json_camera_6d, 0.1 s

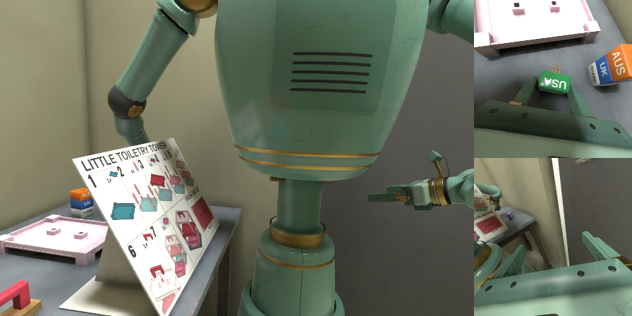R 403 98 787, -63 14 76, 76 -10 65, 110. L -384 170 894, -41 83 -38, -79 -12 60, 60. Base. Camera 346, 4 -99 -16
{"right": {"position": [0.403, 0.098, 0.787], "rotation": [-0.168, -0.985, 0.040, 0.756, -0.103, 0.646], "gripper": 0.110}, "left": {"position": [-0.384, 0.170, 0.894], "rotation": [-0.450, -0.543, -0.709, -0.794, -0.119, 0.595], "gripper": 0.060}, "base": [0.000, 0.000, 0.000]}

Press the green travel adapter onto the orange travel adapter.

{"right": {"position": [0.403, 0.098, 0.786], "rotation": [-0.168, -0.985, 0.039, 0.756, -0.103, 0.646], "gripper": 0.110}, "left": {"position": [-0.385, 0.169, 0.894], "rotation": [-0.444, -0.553, -0.705, -0.794, -0.121, 0.595], "gripper": 0.060}, "base": [0.000, 0.000, 0.000]}
